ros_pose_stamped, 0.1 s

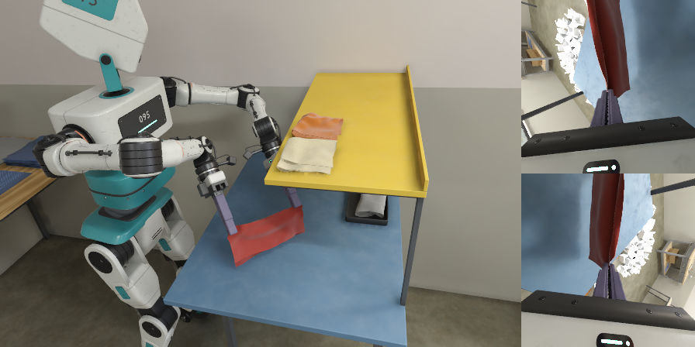R 446 -101 153, 50 -40 -77, 60 -48 64, 3. L 585 71 152, 50 -40 -77, -60 48 -64, 2. Base. Camera 887 -815 841, -36 77 -52, 92 37 -9
right_pose: {position: {x: 0.4464, y: -0.1008, z: 0.1527}, orientation: {x: 0.848, y: 0.405, z: 0.148, w: 0.308}}
right_gripper: {position: 0.0029}
left_pose: {position: {x: 0.5846, y: 0.0708, z: 0.1525}, orientation: {x: -0.404, y: 0.849, z: -0.307, w: 0.146}}
left_gripper: {position: 0.0024}
base: {forward: 0.0000, left: 0.0000, turn_left: 0.000}

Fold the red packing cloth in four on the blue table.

right_pose: {position: {x: 0.4463, y: -0.1010, z: 0.1528}, orientation: {x: 0.848, y: 0.404, z: 0.148, w: 0.308}}
right_gripper: {position: 0.0050}
left_pose: {position: {x: 0.5848, y: 0.0710, z: 0.1526}, orientation: {x: -0.404, y: 0.849, z: -0.307, w: 0.147}}
left_gripper: {position: 0.0000}
base: {forward: 0.0001, left: 0.0000, turn_left: 0.000}
